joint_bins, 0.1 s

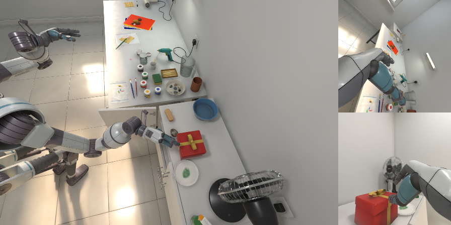R joints 51 12 47 122 -49 -55 57, 484 -825 962, 35 -82 -46, -38 -57 73, 24, tips 21 27 153, 22 89 155, 9 54 92. L joints 96 20 -37 142 17 -114 146, 646 -6 1155, 67 -72 -17, -66 -68 32, 119, tips 21 13 152, 30 -130 154, 6 -130 154. Torso joints 278. Camera 172 -908 1776, 47 21 -85, 53 -85 8

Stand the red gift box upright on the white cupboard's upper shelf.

128 128 131 131 137 123 140 51 128 128 128 128 128 128 128 128 128 128 128 128 128 128 128 128 255 128 128 128 128 128 128 128 128 128 128
